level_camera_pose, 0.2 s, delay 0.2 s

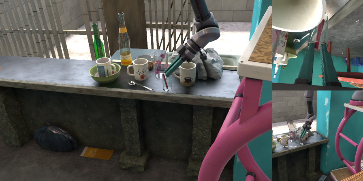R 90 566 1054, -71 70 -7, 13 2 -99, 13. Camera 654, -5 52 85, 100 9 0
R522642513429570493513502401013

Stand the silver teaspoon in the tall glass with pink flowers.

R522636513429570493512502401022
